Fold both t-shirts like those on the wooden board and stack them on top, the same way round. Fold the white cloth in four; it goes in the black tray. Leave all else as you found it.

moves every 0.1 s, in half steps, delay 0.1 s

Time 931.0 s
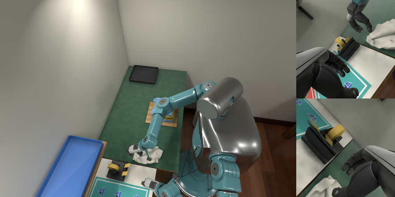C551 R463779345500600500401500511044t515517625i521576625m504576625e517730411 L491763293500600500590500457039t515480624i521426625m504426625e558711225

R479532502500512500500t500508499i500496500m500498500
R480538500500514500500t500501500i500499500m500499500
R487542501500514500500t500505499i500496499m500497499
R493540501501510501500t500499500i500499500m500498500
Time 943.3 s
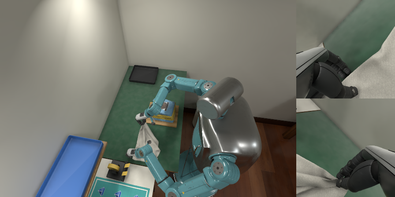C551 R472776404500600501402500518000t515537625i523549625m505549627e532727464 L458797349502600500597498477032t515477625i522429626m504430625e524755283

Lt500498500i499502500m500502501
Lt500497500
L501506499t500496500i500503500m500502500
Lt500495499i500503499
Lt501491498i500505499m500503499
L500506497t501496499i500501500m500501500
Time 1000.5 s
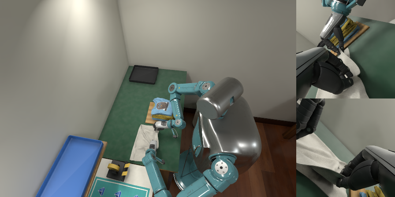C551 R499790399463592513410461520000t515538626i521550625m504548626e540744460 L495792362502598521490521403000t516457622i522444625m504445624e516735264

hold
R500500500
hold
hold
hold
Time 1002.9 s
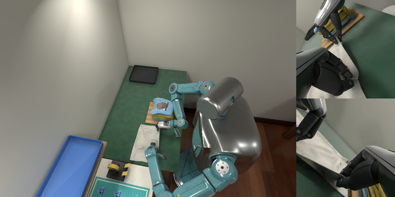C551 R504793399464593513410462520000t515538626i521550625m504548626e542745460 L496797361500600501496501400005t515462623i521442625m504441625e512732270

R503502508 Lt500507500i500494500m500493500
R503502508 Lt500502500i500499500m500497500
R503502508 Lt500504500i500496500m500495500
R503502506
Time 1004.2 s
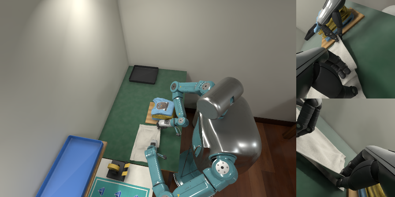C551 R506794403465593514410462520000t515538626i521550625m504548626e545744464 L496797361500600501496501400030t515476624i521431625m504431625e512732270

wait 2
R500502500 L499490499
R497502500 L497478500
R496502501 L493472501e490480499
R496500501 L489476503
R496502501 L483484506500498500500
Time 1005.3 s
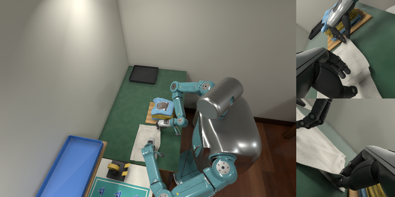C551 R505794404465593514410462520000t515538626i521550625m504548626e545744464 L490791363500600501498501400030t515475624i521431625m504431625e509729272

R496500501 L455498523
R494502500 L452498523499496501500
R494502500 L452498523499496501500
R496502501 L453498524500494500500
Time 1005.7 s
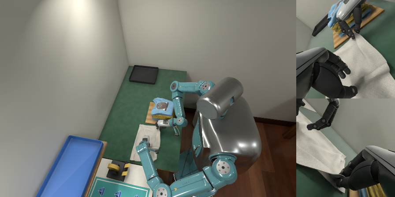C551 R503795404465592514410462520000t515538626i521550625m504548626e545744464 L481791367500600501501501400030t515475624i521431625m504431625e507729279

R496500501 L456498524501494501500
R496502501 L459500521
R496502501 L462500519499496501500
R496502501 L468500516499494501500
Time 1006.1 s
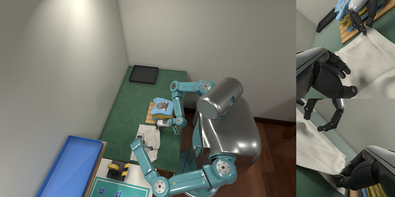C551 R503795404464592514410462520000t515538626i521550625m504548626e545744464 L472790372500600501504501400030t515475624i521431625m504431625e505729287

R496502501 L475502514
R496502501 L483514509501498501500
R496502501 L489524506
L493526504
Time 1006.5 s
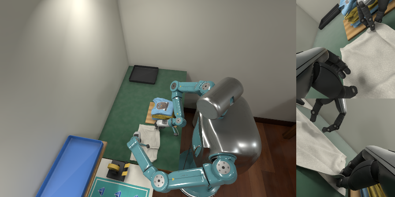C551 R502795404465593513410462520000t515538626i521550625m504548626e545743464 L466791375500600501507501400030t515475624i521431625m504431625e505730293

R497500500 L494522503
L499514501
hold
hold
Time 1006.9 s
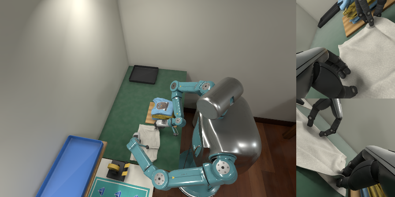C551 R501796404465593514410462520000t515538626i521550625m504548626e545743464 L465796376500600501507501400030t515475624i521431625m504431625e506732295

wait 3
L500502500
hold
L500504500
hold
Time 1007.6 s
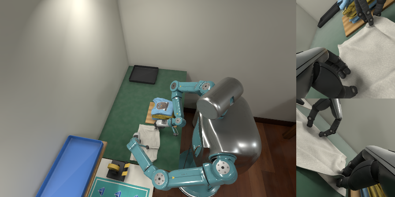C551 R501796404465593513410462520000t515538626i521550625m504548626e545743464 L465796376500600501507501400030t515475624i521431625m504431625e506732295

L500502500
hold
L500502500
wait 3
L497500500
L492500500
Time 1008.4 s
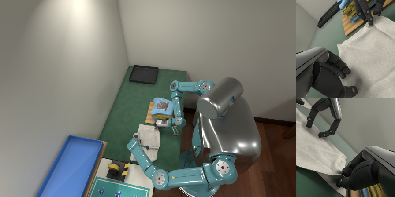C551 R501796404465593513410462520000t515538626i521550625m504548626e545743464 L465797376500600501507501400030t515475624i521431625m504431625e506732296

L487502501
L487502504
L487502504
L486502503
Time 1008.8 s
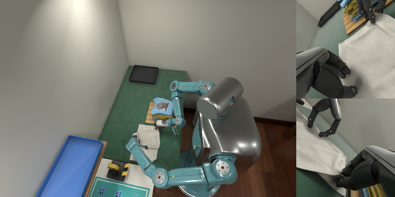C551 R501796404465593514410462520000t515538626i521550625m504548626e545743464 L463797376500600501507501400030t515476624i521431625m504431625e506733298

L486502503
L486502503
L484502502
L487502501
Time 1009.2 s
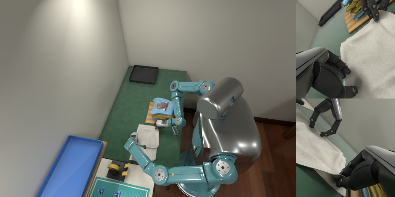C551 R501796404464592514410462520000t515538626i521550625m504548626e545743464 L460797377500600501507501400029t516475624i521431625m504431625e506732301

L487502501
L486502503t499501501i500500501
L484502502
L486502503
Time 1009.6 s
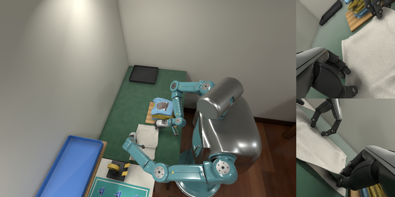C551 R501796404464592514410462520000t515538626i521550625m504548626e545743464 L458797377500600501507501400030t516476624i521431625m504431625e506732305

L484502502t498500500i500499500
L484502502
L487502501
hold
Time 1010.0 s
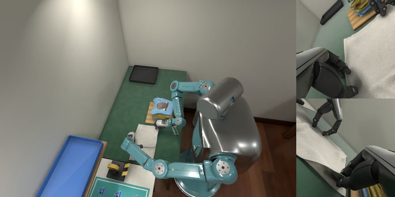C551 R501796404464592514410462520000t515538626i521550625m504548626e545743464 L455797377500600501507501400030t516476625i521431626m504431625e506731309

Lm500500501
Li499500500
Lt498500499
L499500499m501500500
L500496500
L501488499
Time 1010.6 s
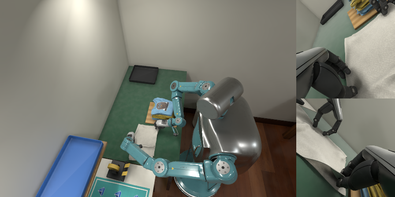C551 R501796404464592513410462520000t515538626i521550625m504548626e545743464 L454797378500600501507501400030t514476624i521431626m504430626e506731310

L504486499t501500500i500500499
L508486500500498500500
L517492503500496500500m499500499
L523496503500494500500
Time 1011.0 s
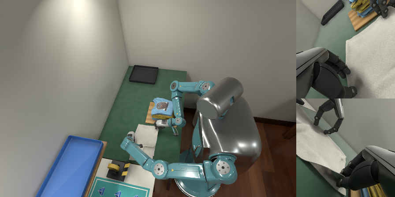C551 R501796404465593513410462520000t515538626i521550625m504548626e545743464 L455794377499600501508501400030t514476624i521431625m505430626e506730307

L524500504499492499500
L521500504501492499500
L514506503
L510512501i500500501
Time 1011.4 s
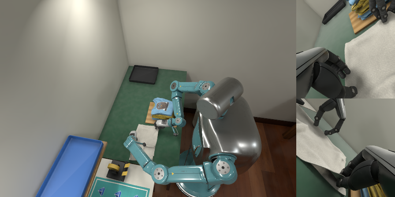C551 R501796404465593513410462520000t515538626i521550625m504548626e545743464 L460794378500600501513501401030t515476624i521431625m504430625e505731301

L504512501
L503512500
hold
Lm500500501
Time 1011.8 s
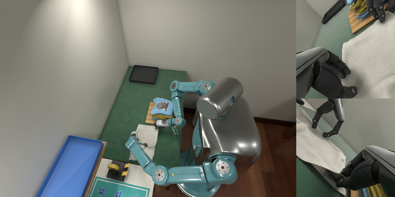C551 R501796404465593513410462520000t515538626i521550625m504548626e545743464 L461796378500600501513501401030t515476624i521430626m504431625e506732300

L499502499
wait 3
Lm500499501
hold
Lm501498501
hold
hold
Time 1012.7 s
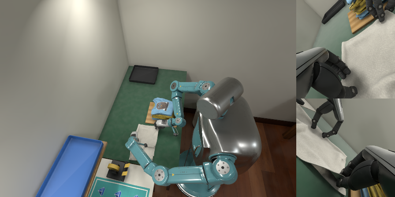C551 R501796404464593513410462520000t515538626i521550625m504548626e545743464 L461796378500600501513501401030t515476624i521431626m505432625e506733300

Lm500497501
hold
Lm499498500
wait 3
L496500501
L492500503
L487502501
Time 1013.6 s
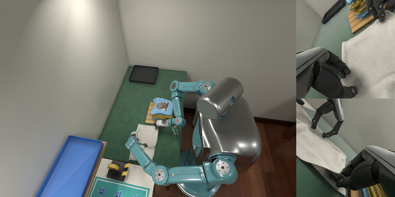C551 R501796404464592514410462520000t515538626i521550625m504548626e545743464 L461796378500600501513501401031t515476624i521431626m504430625e506733301

L487502501
L486502503
L486500503m500501501
L487500504
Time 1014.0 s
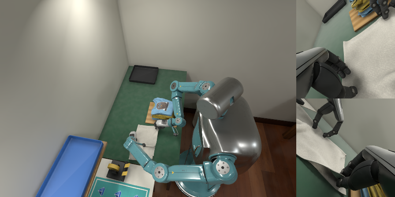C551 R501796404464593514410462520000t515538626i521550625m504548626e545743464 L458797379500600501513501401031t515476624i521431626m504429625e506732304

L486500503m500501500
hold
L494500500i500501499
hold
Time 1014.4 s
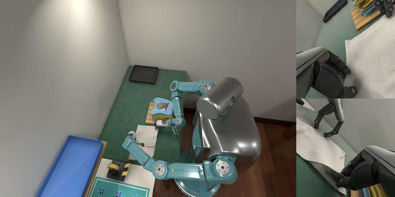C551 R501796404464593513410462520000t515538626i521550625m504548626e545743464 L456797379500600501513501401030t515476624i521430626m504431626e506732307

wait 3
Rt502520493i499488495m500496497
R500498500t501514495i500493497m500499498
R499498501t501502498i501505500m500508500e494492503
R496498501t500504499i501503500m500504500
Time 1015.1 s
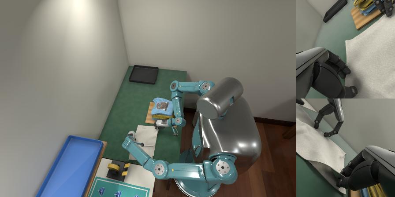C551 R501795404465593513410462520000t515538625i521551626m504549625e544743464 L456797379500600501513501401030t515476624i521431625m504431626e506732308

Rt500496499i500507499m500509500 Li500501501
R497498500t500498499i500503499m500504500
Rt500492499i499508498m500508500
R496498501t500489500i500511500m500510500
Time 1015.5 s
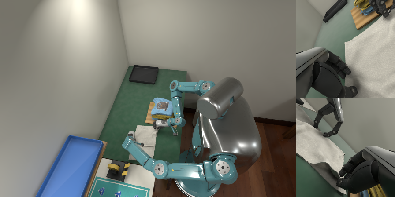C551 R500795405465593513410462520005t515537624i521557625m504557625e544742464 L455797379500600501513501401030t515476624i521431626m504431626e506732308

Rt500489500m500510500 Li500499500
Ri500506501m500507500 Li500499499
Rt500496500
hold
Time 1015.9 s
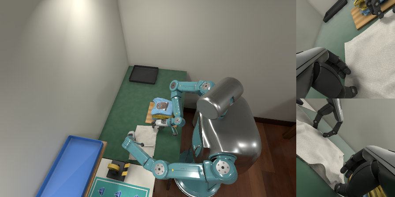C551 R500795405465593514410462520026t515527624i521568625m504568625e544742464 L455797379500600501513501401030t515476624i521431625m504431626e506732308

hold
R518498496 L501492501
R538496493499498499500 L503484500
R542492491497496497500 L507482499499504499500
R532488493497492494500 L511484497499506499500
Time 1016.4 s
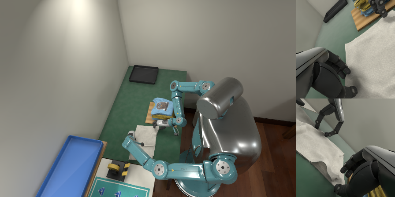C551 R504794404465593513409463520028t515525624i521568625m504568625e545743464 L456795379500600501513501401030t515476624i521431625m504431626e506731307

R517480494497484492500 L518488496500512500500
R506472491497478489500e496462527 L525494491500516500500
R500468489496476487500e493456527 L531498489500518500500
R497466486494476486500e496458527 L531498489500518500500
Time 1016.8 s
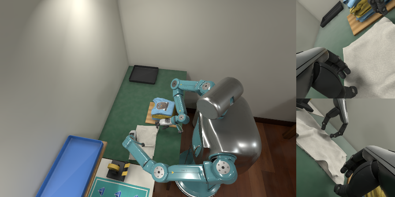C551 R508790402469595507406468511028t515525624i521568625m504568625e546740468 L459793378500600501505501400030t515476624i521431625m504431626e506731303

R497470486493476487500e499460524 L527498490500516500500
R497476486494476489500 L521498493500516500500
R496484484497476489500 L514500494499512499500
R496492484500474492500 L508500497
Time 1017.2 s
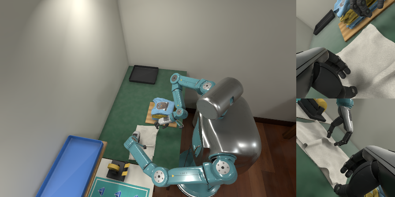C551 R508785399477597499403477495028t515525624i521568625m504568625e545731473 L465792376500600501493501400030t515476624i521431625m504431626e506732299

R494496486501472493500 L506500500500502500500
R494496486503472494500 L504502499500502500500
R491496483501474496500 L503504500
R490498484501474496500 L503504500
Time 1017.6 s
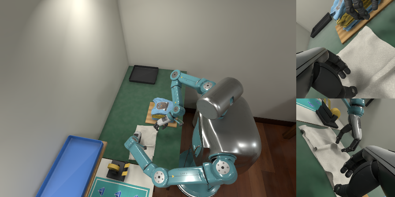C551 R507783396483599496405483476028t515525624i521568625m504568625e545726476 L466792376500600500490500400030t515476624i521431625m504431626e506732298

R489498486503474494500 L503504500
R490498484501474493500e486470500 L501504499
R487498482501472493500 L501506499
R486498483503472494500 L503508500500502500500
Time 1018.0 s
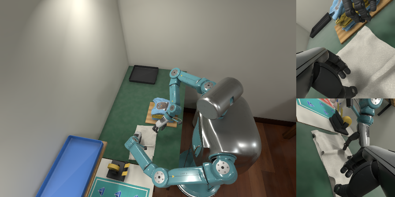C551 R505783392488599495410487458028t515525624i521568625m504568625e543721476 L467793376500600500490500401030t515476624i521431625m504431626e506732298

R486498483503472494500 L503508500
R486500483503474494500 L501508501
R486500483501476496500 L500508500
R484498485501478496500 L500508500
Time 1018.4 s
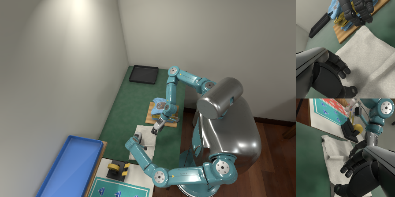C551 R503783388493600496420492440028t515525624i521568625m504568625e539716475 L467795376500600500489500401030t515476624i521431625m504431626e506733299

R487498487500482497500 L500506500
R491498492500488497500
R496500496
R499500499500498500500
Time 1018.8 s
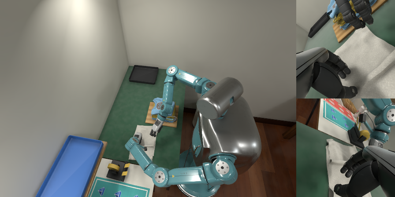C551 R500782386496600496428494431028t515525624i521568625m504568625e536712473 L467796376500600500489500401030t515476624i521431625m504431626e507734299

R500500500
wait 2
L500502500
hold
L500504500
